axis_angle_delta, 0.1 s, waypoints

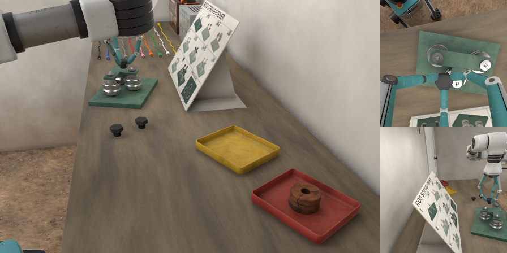R 563 11 125, 0 0 -100, 91 41 0, 23, tips 0 -17 196, 15 10 198, -16 10 198. Base. Camera 72 -1002 465, 53 71 -46, 80 -60 0

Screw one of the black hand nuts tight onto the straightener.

position: 3.6 8.8 0.2; rotation: 0.02 -0.01 1.00 17.9; gripper: 5.1; thumb: 0.0 3.5 -1.5; index: -4.9 -3.0 -3.1; middle: 4.8 -3.0 -3.0
base: 0.0 0.0 0.0
